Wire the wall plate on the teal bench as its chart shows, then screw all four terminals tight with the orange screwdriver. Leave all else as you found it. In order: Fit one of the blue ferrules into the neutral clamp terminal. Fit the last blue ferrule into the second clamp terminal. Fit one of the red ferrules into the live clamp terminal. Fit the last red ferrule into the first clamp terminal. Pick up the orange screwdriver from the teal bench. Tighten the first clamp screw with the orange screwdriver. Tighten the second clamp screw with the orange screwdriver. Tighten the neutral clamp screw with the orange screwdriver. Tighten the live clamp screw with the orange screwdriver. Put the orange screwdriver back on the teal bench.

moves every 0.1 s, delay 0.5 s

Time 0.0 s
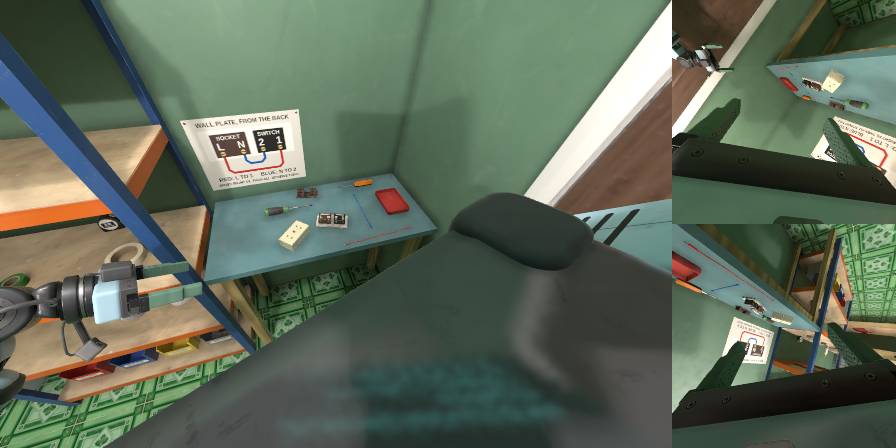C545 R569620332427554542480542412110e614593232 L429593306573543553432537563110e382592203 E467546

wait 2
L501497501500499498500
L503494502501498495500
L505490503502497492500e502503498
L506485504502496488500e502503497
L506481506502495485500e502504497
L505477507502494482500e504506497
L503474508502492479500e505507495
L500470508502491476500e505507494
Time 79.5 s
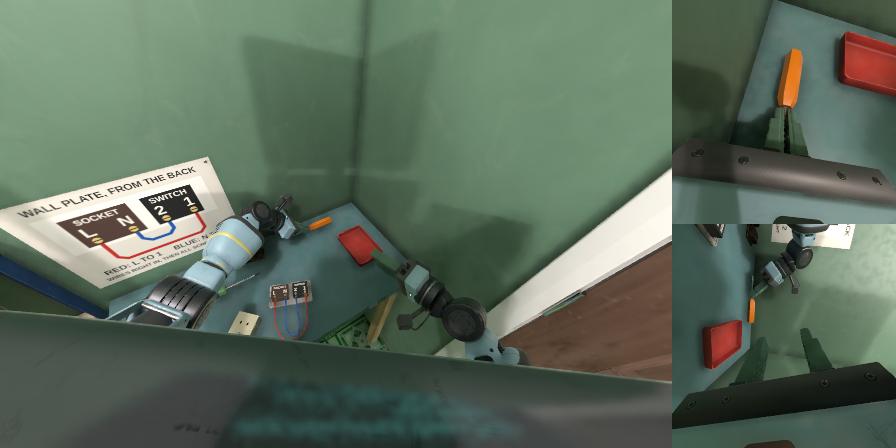C547 R523613327432512572469406486044e587623217 L472650386560571537552500415004e426601290 E506547

L525477470507530497500
L526482469507530496500
L526484468506530495500
L524485469506530495500
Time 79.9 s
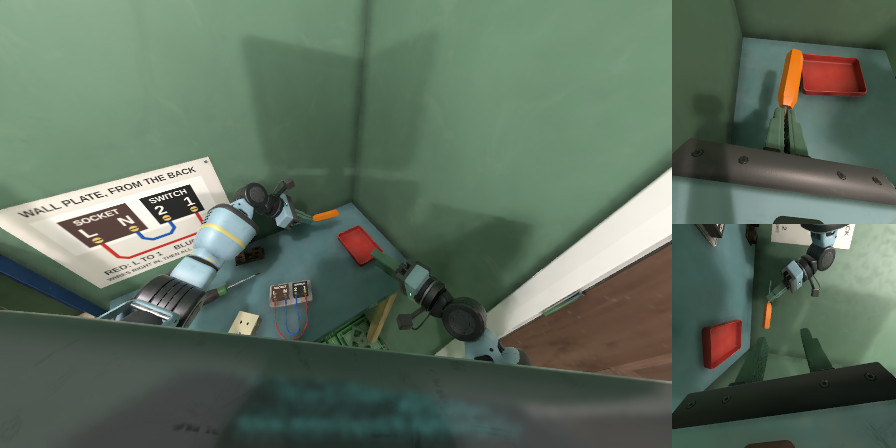C547 R523613327432512572469406486044e587623217 L478632379568569526531506405003e421601289 E506547

L523487469505530495500
L523488469505529495500
L522490471505527494500
L517492476504522495500
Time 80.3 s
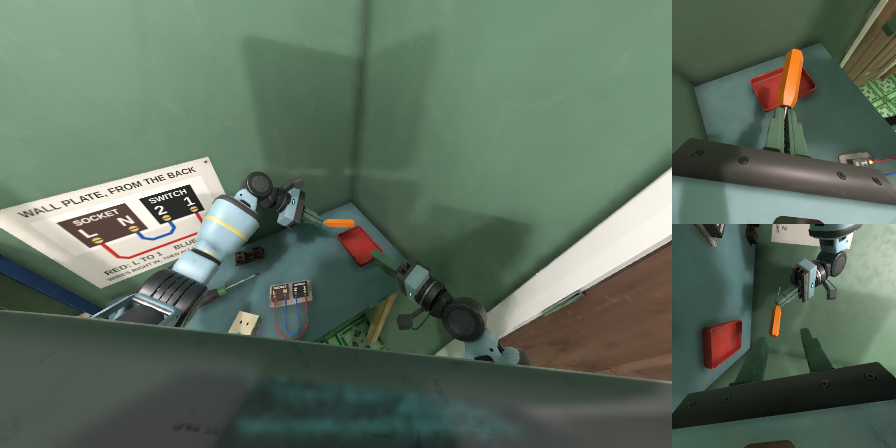C547 R523613327432512572469406486044e587623217 L489622365577564501488516402003e422599291 E506547

L512495482502517497500
L506496491501509498500
hold
L500500500500500500500
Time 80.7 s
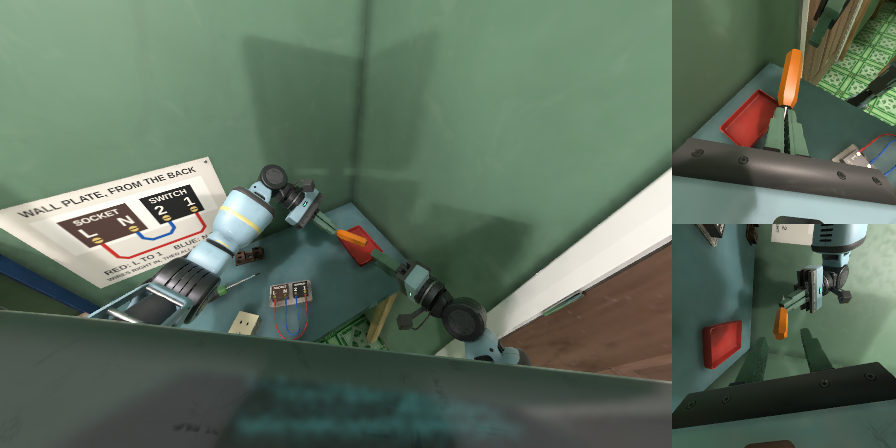C547 R523613327432512572469406486044e587623217 L500617352575560472449527418003e428595295 E506547

L500500500
B499500501
B494500509
B484501524
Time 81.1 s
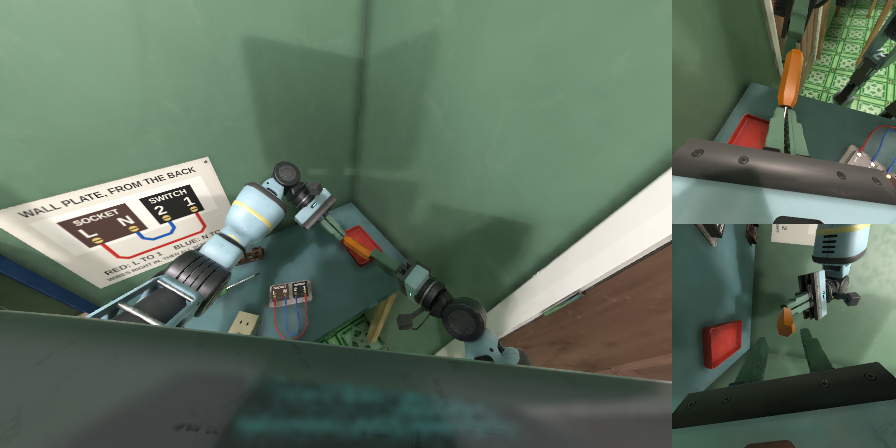C547 R523613327432512572469406486044e587623217 L504615345571558459434532432003e433593298 E506547

B473502541
B464502555
B458502563
B456502566
B457501564
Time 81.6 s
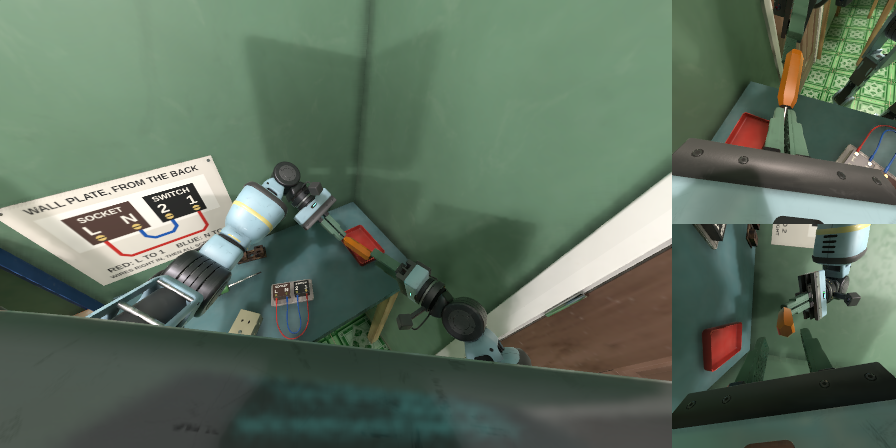C547 R523613326432513572469406487044e587623216 L504615345571558459434532432003e434593298 E506547

B462501557
B470501546
B481501530
B492500513
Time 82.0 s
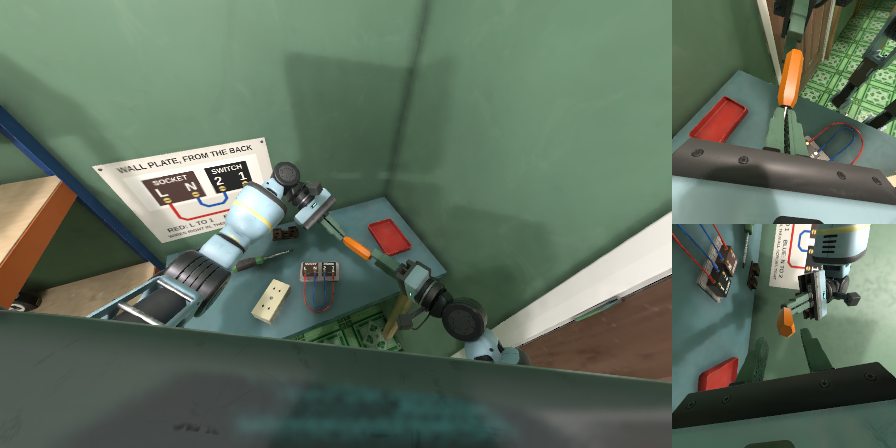C547 R523613327432512572468406486044e587623217 L504615345571558459434532432003e436593302 E506547

hold
hold
hold
hold
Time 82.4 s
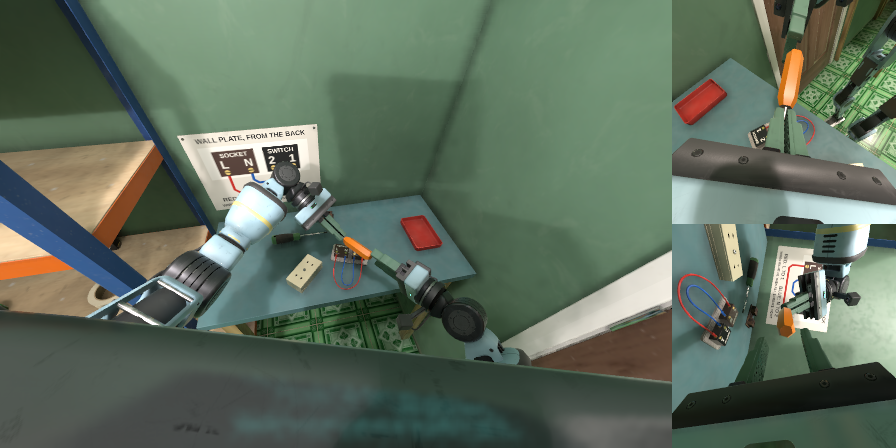C547 R523613327432512572468406486044e587623218 L504615346571558460435532432003e435593301 E506547

hold
hold
hold
R489500506500501501497
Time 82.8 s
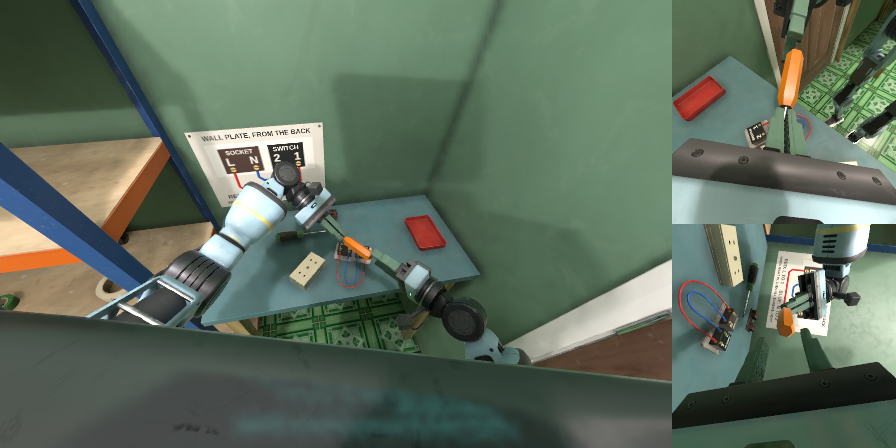C547 R523613327432512572469406486044e587623216 L504615345571558459434532432003e433593297 E506547

R478500512500502501496
R472502521
R473504527499501500500e469505525
R479504524e475503522
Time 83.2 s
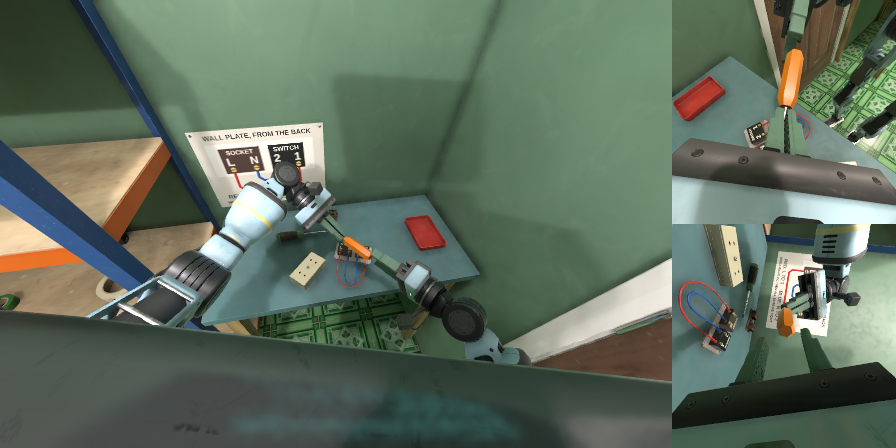C547 R523613327432512572469406486044e587623217 L504615345571558459434532432003e433593298 E506547

R485503516e485501515
R493502508e493500508
R498500502500500500497e497500502
R500500500
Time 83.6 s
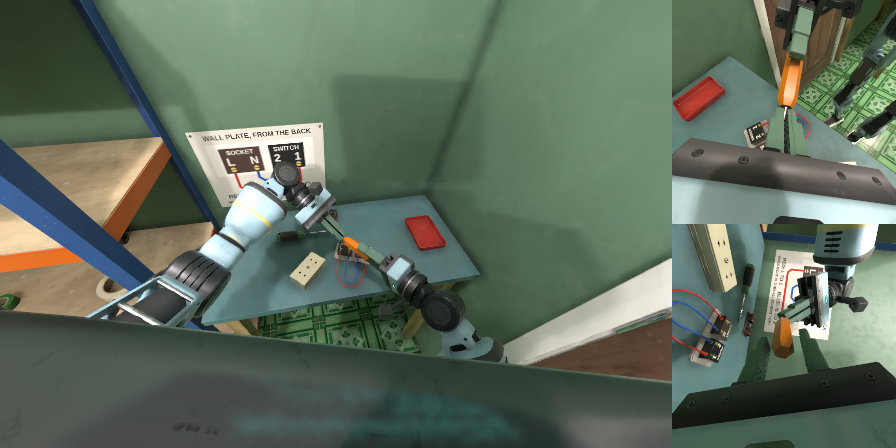C547 R514614333433512573469406487040e579625222 L504615345571558459434532432003e433593298 E506547

R500500500500500500463
hold
hold
hold
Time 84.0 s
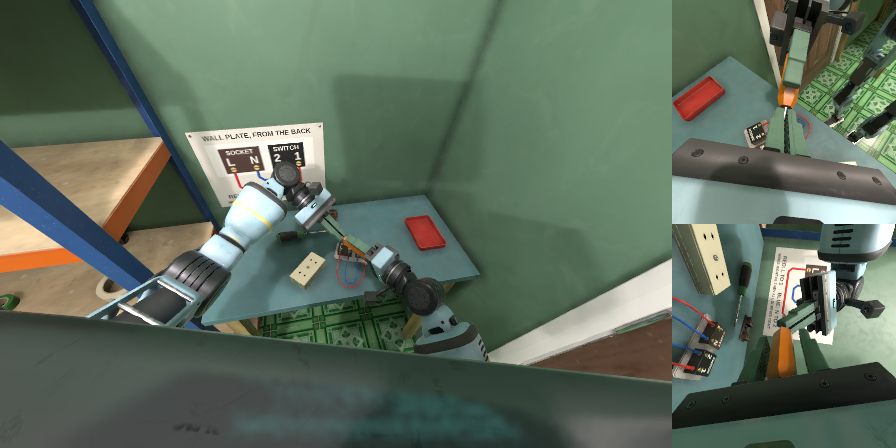C547 R508615339433512573469406488040e571625229 L504615345571558459434532432003e433593298 E506547

hold
hold
L500500500500500500513
hold
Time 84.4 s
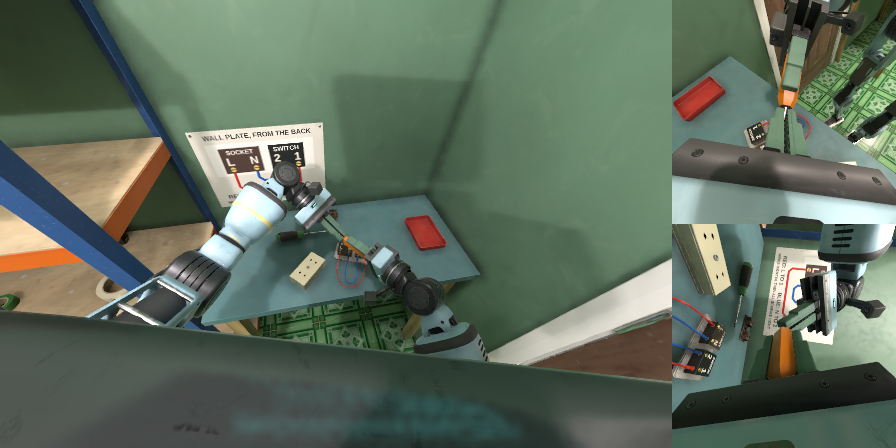C547 R508615339433512573469406488023e571625229 L504615345571558459434532432003e433593298 E506547

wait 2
L498494500
L494484499500499500500
L486474504499497501500
L476468511497493502500
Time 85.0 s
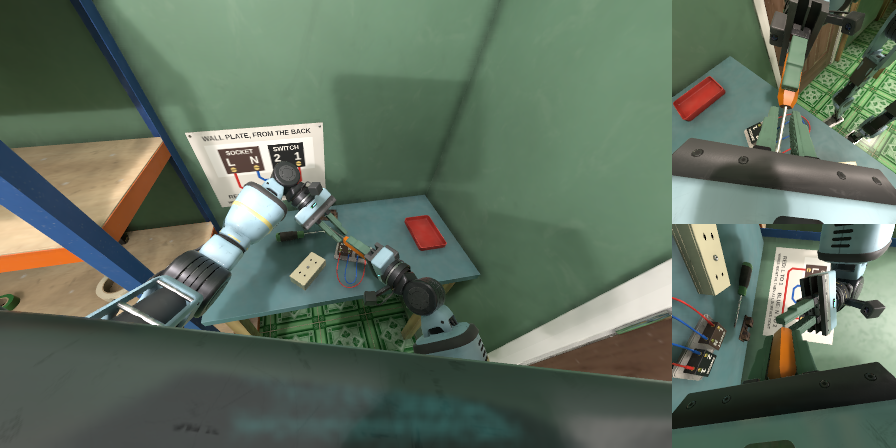C547 R508615339433512573469406488023e571625229 L504615345571558459434532432016e433593298 E506547

R501500501498500499500 L469472523495487503494
R502499503494501497500 L464487535493482505500
R503498506489502494500 L472507539491478505495
R506499509483504491500e476498519 L489527536490476505500
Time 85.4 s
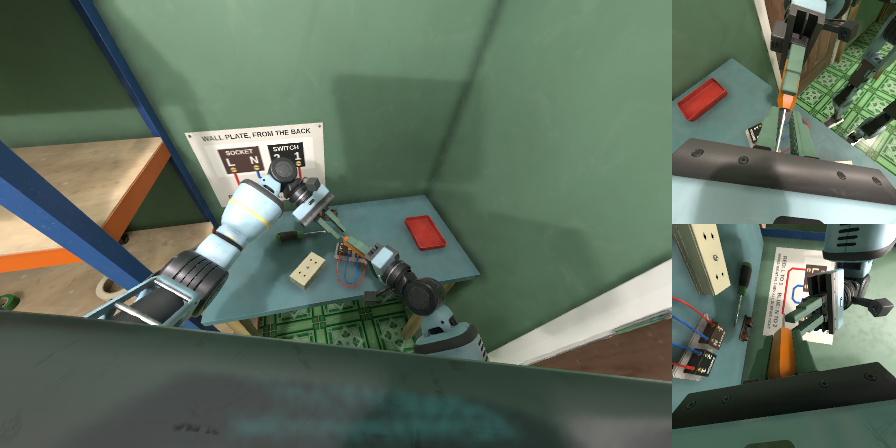C547 R508615339433512573469406488023e571625229 L502610345571558460435532431016e432593298 E506547

R508498511478505489500e475495531 L508541527491477505494
R510497512474506487500e480490543 L522546515493481503500
R512497513472507485500e485483554 L529550507494485502500
R513497513470508483500e487475561 L529552504495488501500
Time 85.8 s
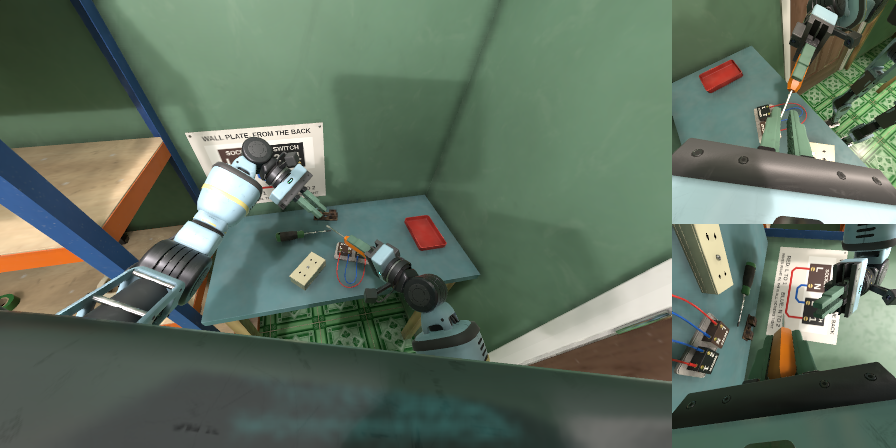C547 R508614340434519573466406493023e569625230 L489601357575559471450522416006e425588301 E506547

R513498512469508482500e488469562 L526552503496489501500
R513498511470508482500e489465558 L523552502496490501500
R513499509473509483500 L518545501497493501500
R512499508477509484500 L512531501499496500500
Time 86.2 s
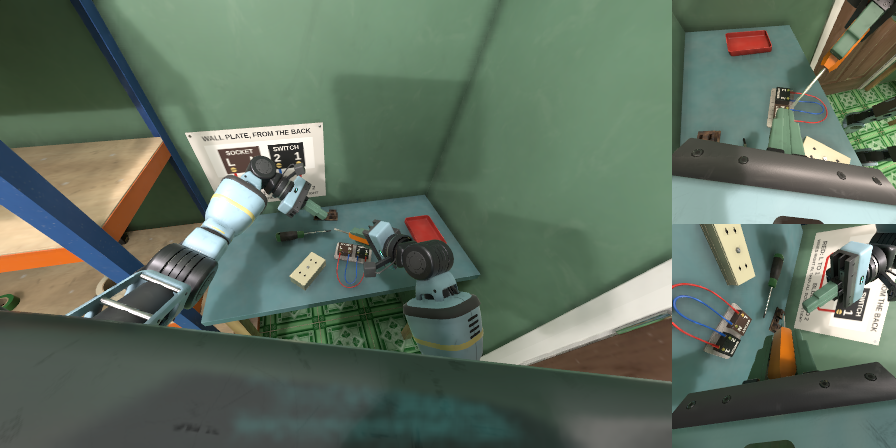C547 R512613345446553565451417527023e560623242 L493619367579560487478508403000e428590300 E506547

R510506506479510486500e496467533 L507518501
R509516506479512486500e498469528 L504512500
R507522505483511489500e496477520 L502507500500500501500
R503523502490508494500
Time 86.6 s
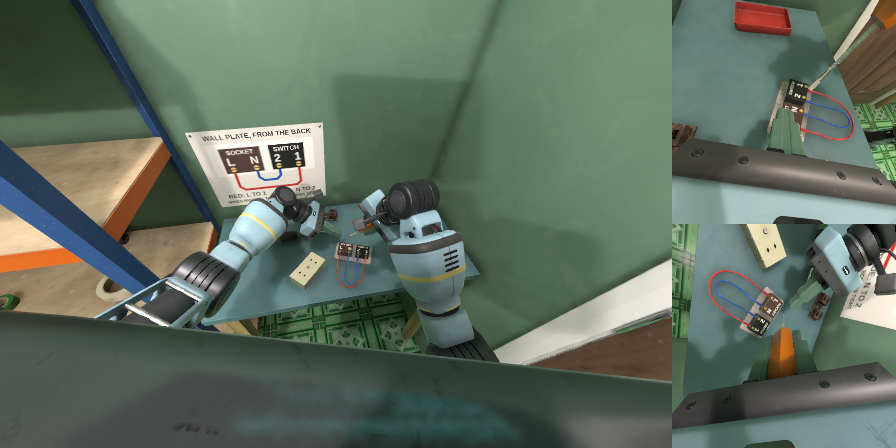C547 R518613351472588539439452564023e554611268 L504641368580560495493500400000e438593297 E506547

R501517500497505498500
R500507501500502500500
R500501501
hold
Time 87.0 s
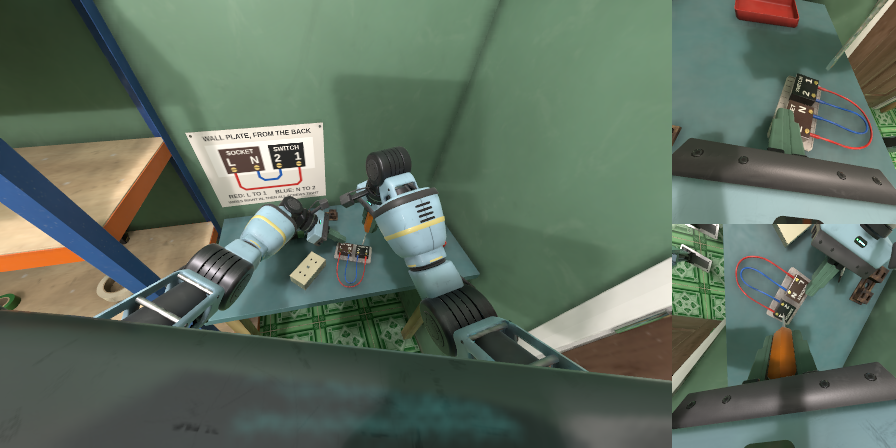C547 R522617355497599511445489583023e552596284 L507647369581559497496501400000e445590300 E506547

hold
hold
hold
R500499502
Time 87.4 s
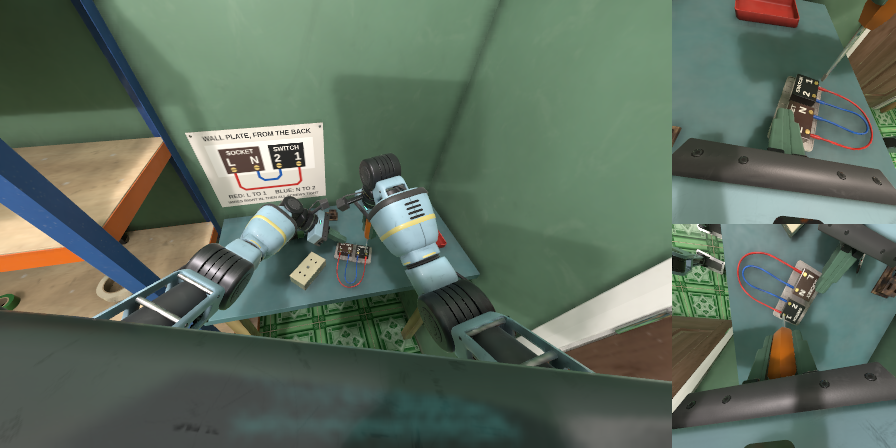C547 R522623354501600506450496586023e551594285 L507647369580559497496501400000e445590300 E506547

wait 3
R501501501500478499500 L499500499500500501500
R502503501501456498500 L500495499500500500500
R504503500501449497500 L499494497500499500500
R503502499501452498500 L497496493500499501500
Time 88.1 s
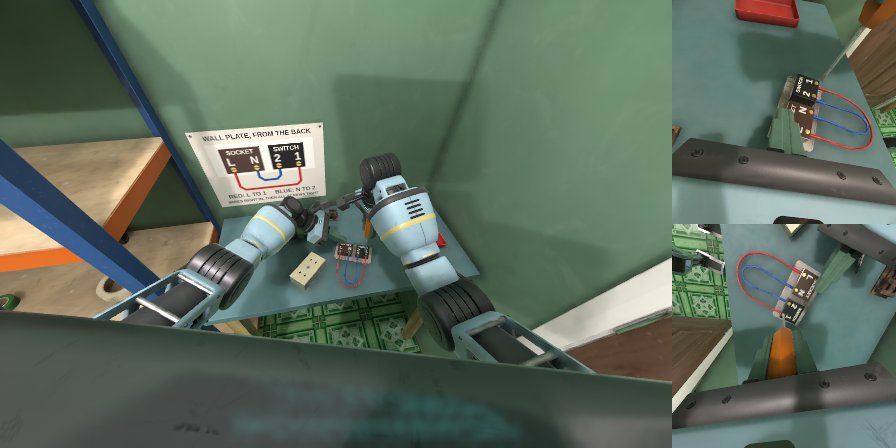C547 R522623354501600506450495586023e551594285 L507647369580559497496501400000e445590300 E506547

R502502499500470499500 L498503492
L501506497
R500501500500499500500 L503508500
L502507500
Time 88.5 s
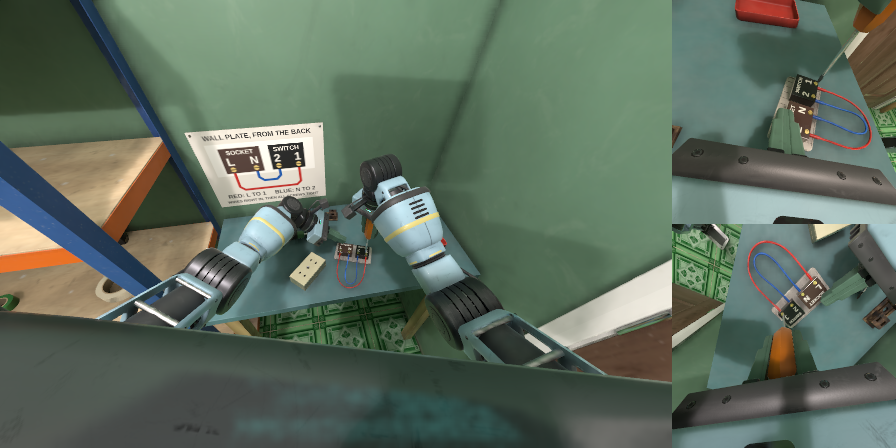C547 R523623354501600507419497558023e554594285 L507646368581559497496501400000e444592298 E506547

hold
L499506498
L499506499
hold
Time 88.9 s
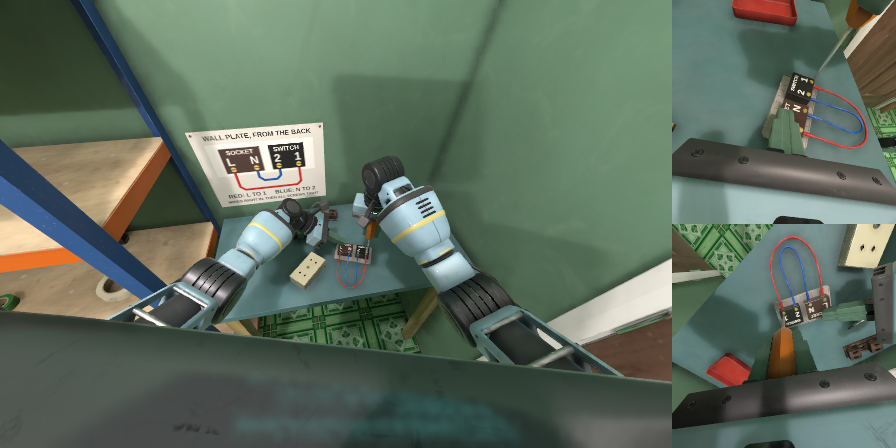C547 R523624354500600507403498526023e560593287 L507647367580560498497500400000e441596296 E506547

hold
R499500501499521501500
R499500501499543502500e482504496
R498500501499552502500
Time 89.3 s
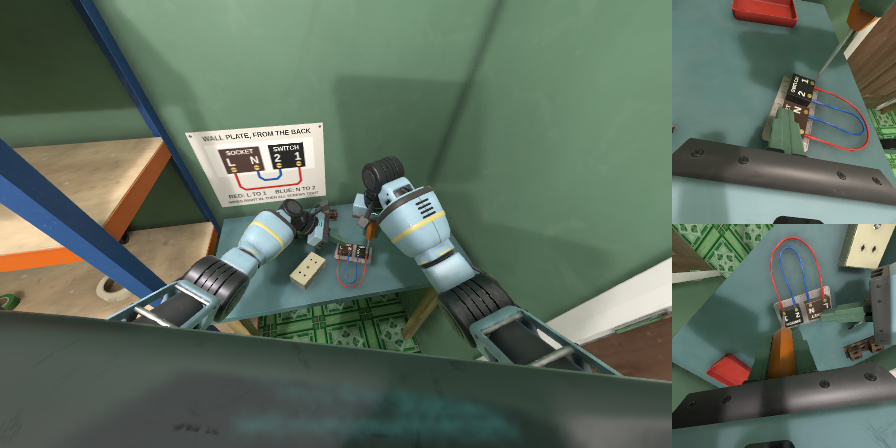C547 R524624354500600507403498526023e560593287 L507647367581559498497501400000e442595297 E506547

R499500500500548502500
R499500501500530501500
R500501501500511500500
R500500501
hold
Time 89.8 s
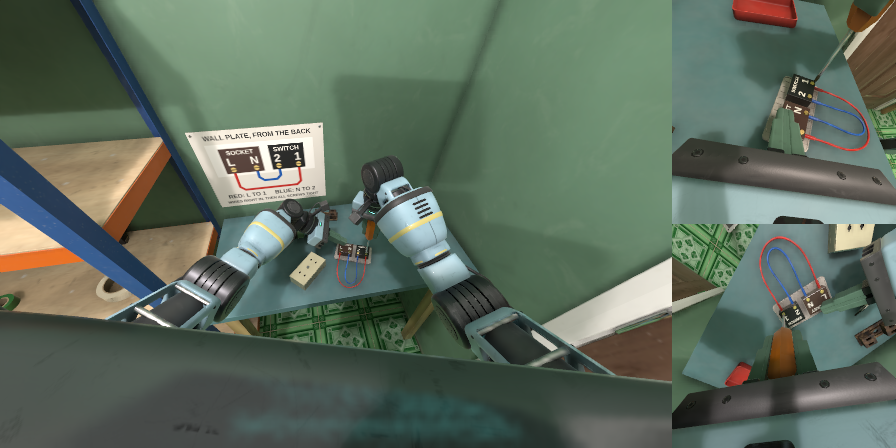C547 R523624354500600506416497555023e556594286 L507647367581559498497501400000e442595297 E506547

R501500500500496500500
R501500500500477499500
R501500500500458498500
R501499500500450498500
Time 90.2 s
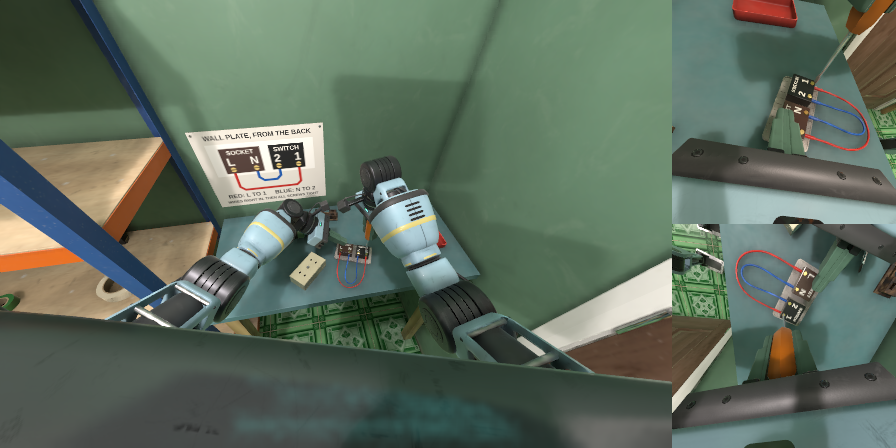C547 R523624354501600506450496587023e551595285 L507647367581559498497501400000e442595296 E506547

R501499500500452498500
R501500500500470499500
R501500501500489500500
R500500501
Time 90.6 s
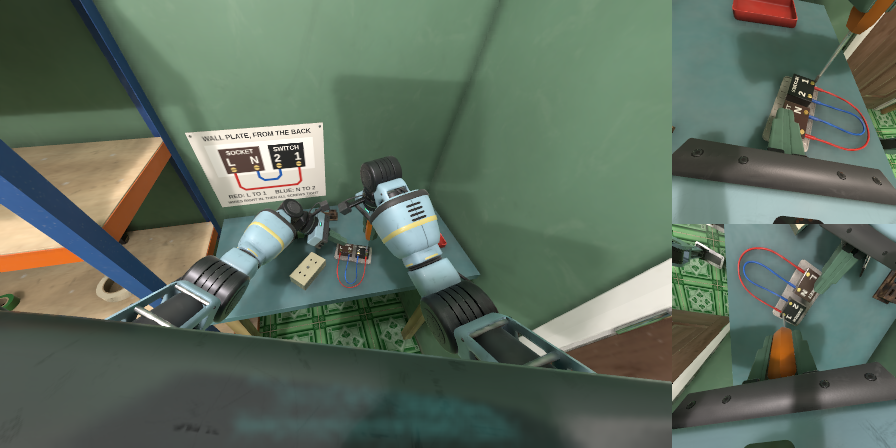C547 R523624354501600506438496579023e553595285 L507647367581559498497501400000e442595297 E506547

hold
hold
hold
hold
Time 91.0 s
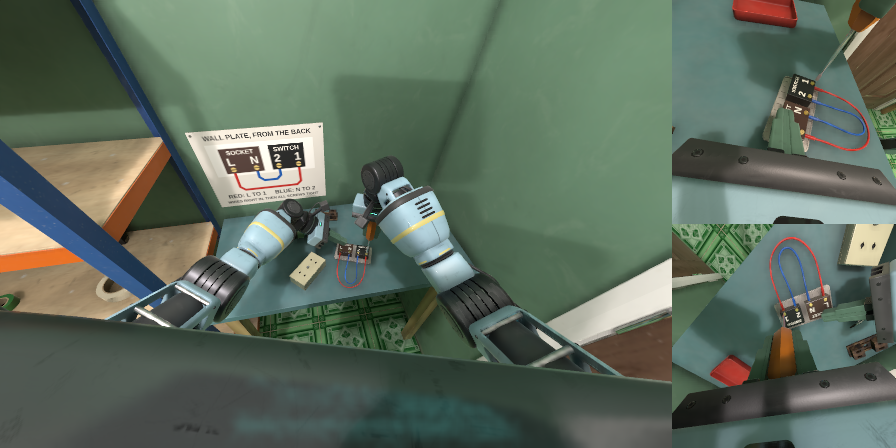C547 R523624354500600507404499527023e560593287 L507647367581559498497501400000e442595296 E506547

hold
R500501500
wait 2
R500500501
R500500501500512501500e493502498
R499500501500533502500
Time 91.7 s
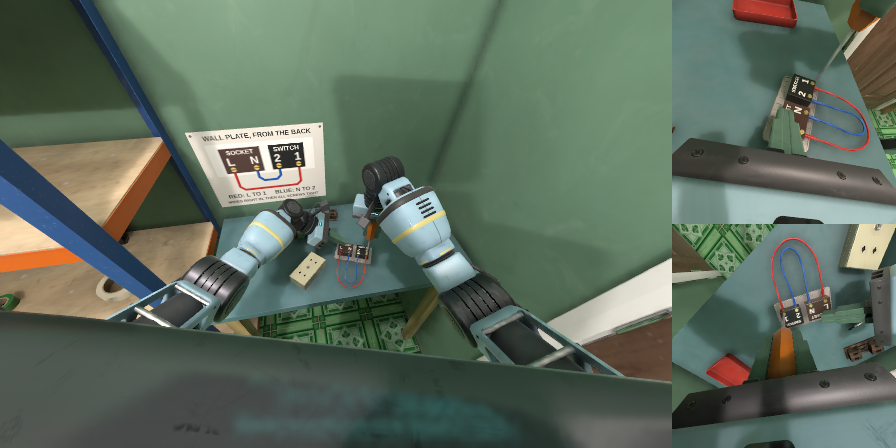C547 R524624354500600507403498525023e560593287 L507647367581559498497501400000e442595296 E506547

R498501501500547502500
R499501501499551502500
R499500501499540501500
R499500501500520500500
R500501501500505500500
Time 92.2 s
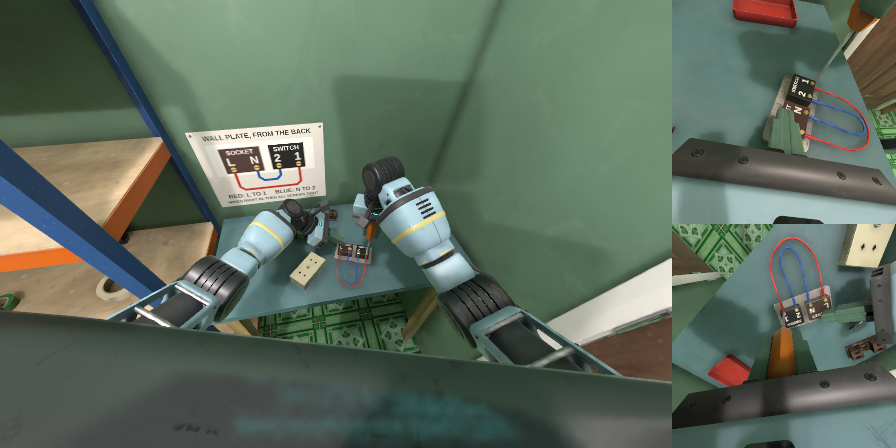C547 R524624354500600507405498532023e559594287 L507647367581559498497501400000e442595297 E506547

hold
hold
R502503500500496500500
R504506500500494500500
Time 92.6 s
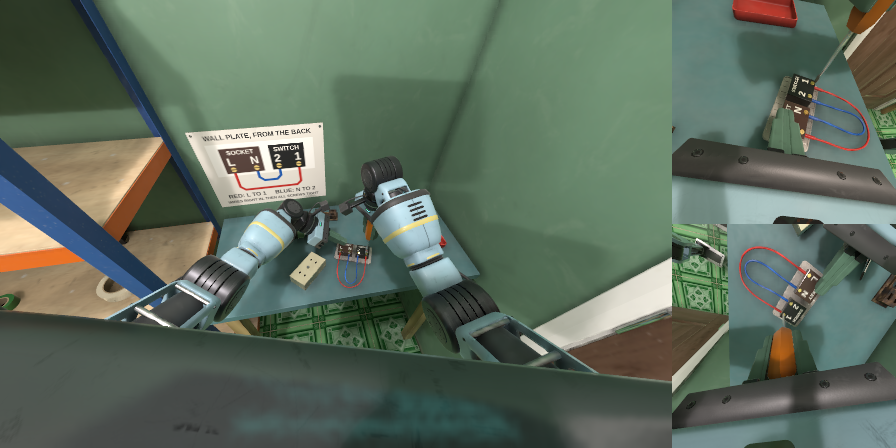C547 R523624354501600506446496584023e552595285 L507647367581559498497501400000e443595297 E506547

R503506500500496500500
R501503501500498500500
R500503501
hold
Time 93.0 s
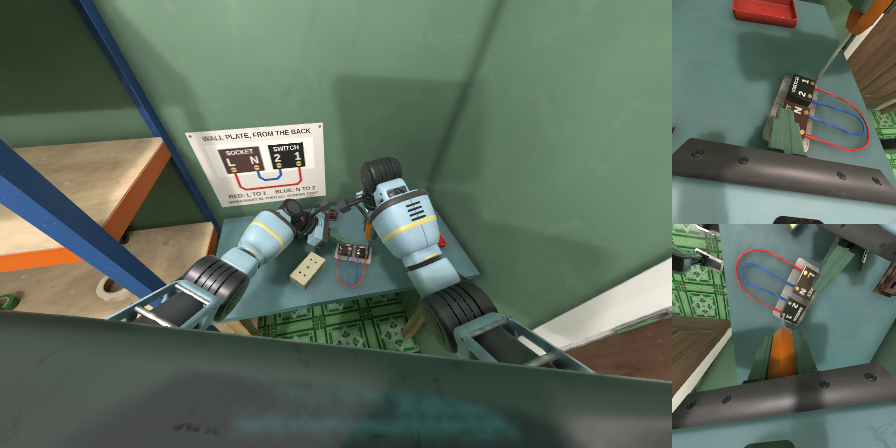C547 R523625354501600506450496586023e552595285 L507647367581559498497501400000e442595297 E506547

hold
R501502501
R500501501
hold
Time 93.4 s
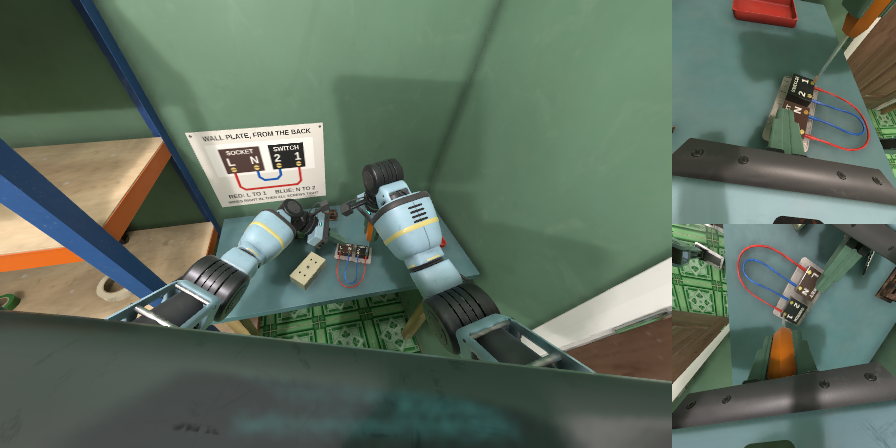C547 R524626354501600506445495583023e553595285 L507647367581559498497501400000e442595297 E506547

hold
R500501502
hold
R499501503
hold
R499501502
R499502502
R500502501
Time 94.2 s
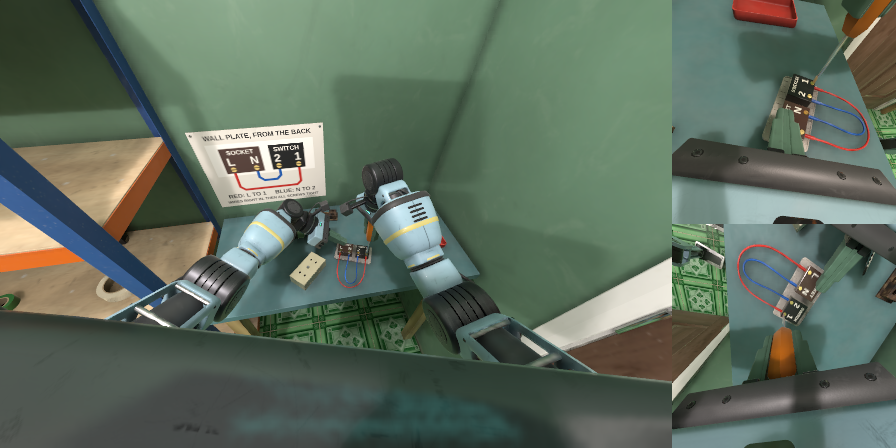C547 R524626354501600506445496583023e553595285 L507647367581559498497501400000e442595297 E506547

R501503499
hold
hold
hold
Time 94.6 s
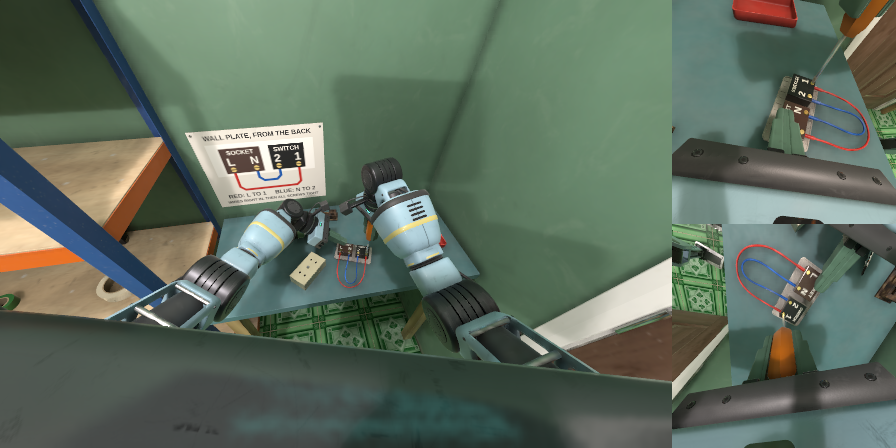C547 R524626355501600506445496583023e553594285 L507647367581559498497501400000e442595297 E506547

R500502501
R499500502
hold
R500501501
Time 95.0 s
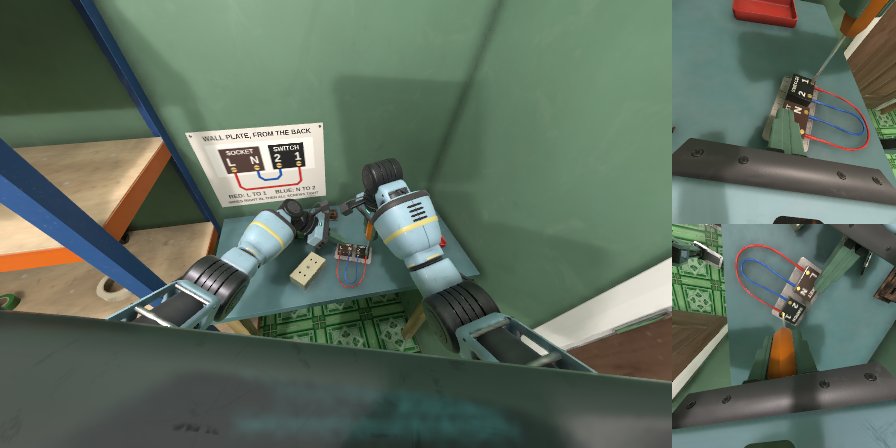C547 R524626355501600506445495583023e553595285 L507647367581559498497501400000e443595297 E506547

hold
R501501500
R501501499
R501502499
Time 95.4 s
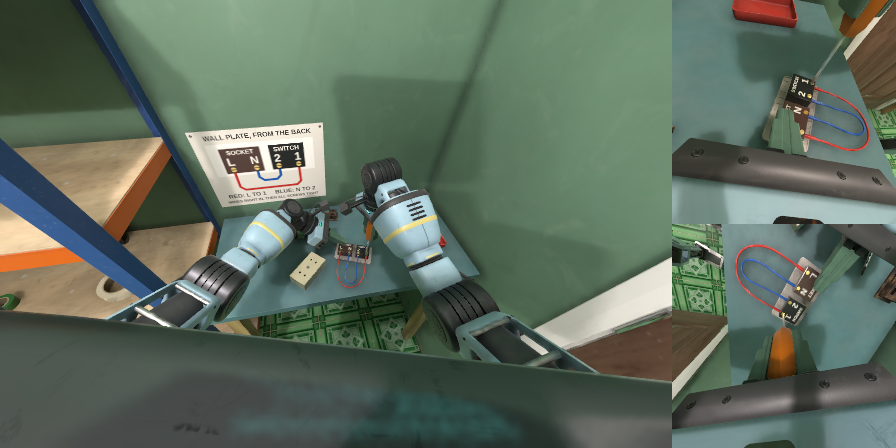C547 R523626355501600506445496583023e553594285 L507647367581559498497501400000e442595297 E506547

R501502499
hold
R502502498
hold
R501502499
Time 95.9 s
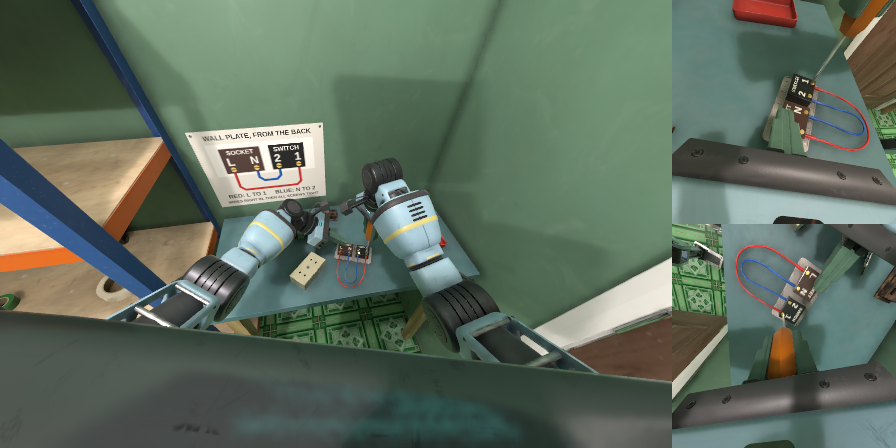C547 R524626355501600506445495583023e553595285 L507647367581559498497501400000e442595297 E506547

R500503501
hold
hold
R500503500
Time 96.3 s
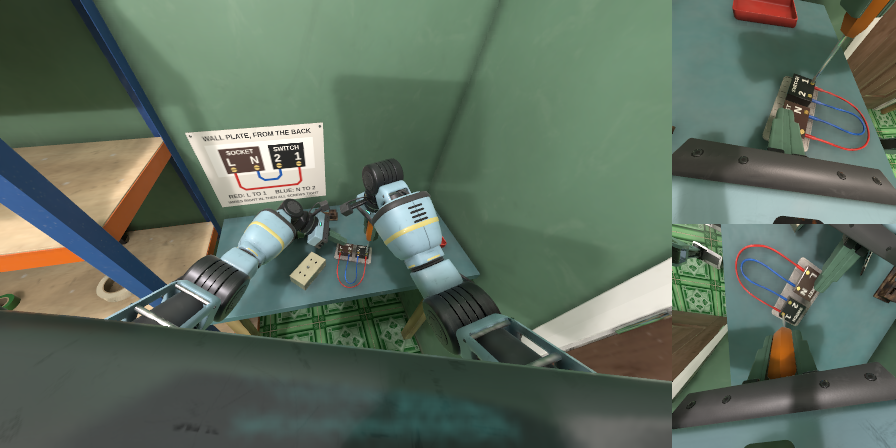C547 R524626355500600507445494583023e553596284 L507647367581559498497501400000e443595297 E506547

hold
hold
R499501501
R499500502
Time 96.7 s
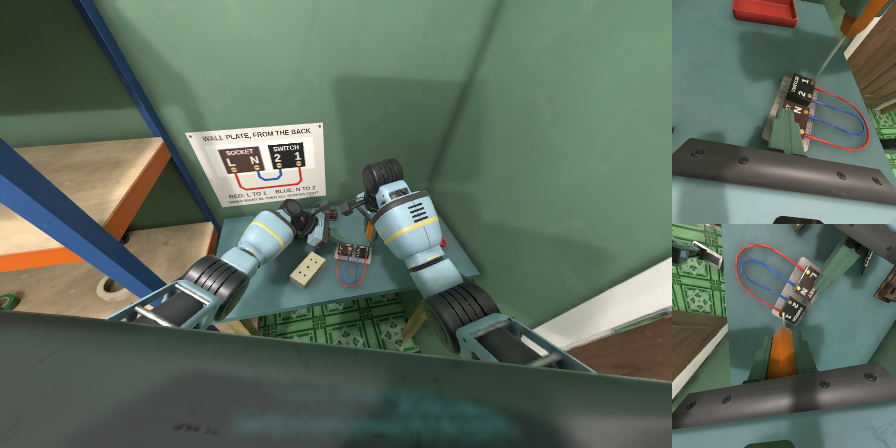C547 R524626355500600507445495583023e553595285 L507647367581559498497501400000e443595297 E506547

hold
R499501501
hold
R500501500
R501501500
R501502499
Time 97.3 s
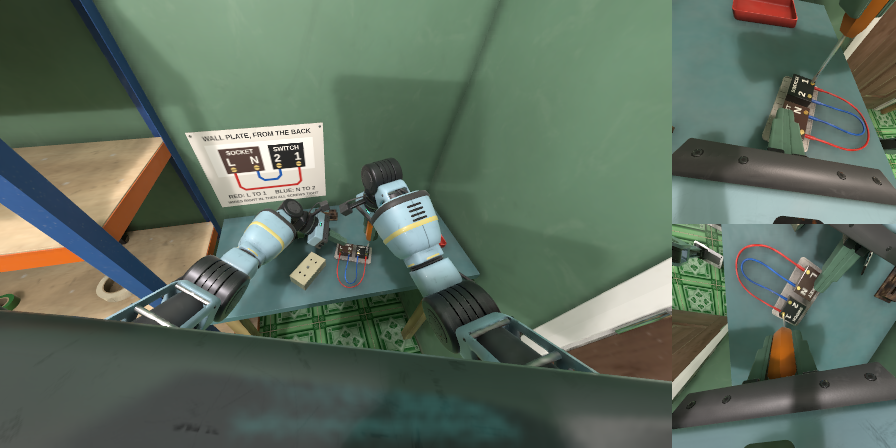C547 R524626355501600506445496583023e553595285 L507647367581559498497501400000e442595297 E506547

R501502499
R501502499
R502502498
hold
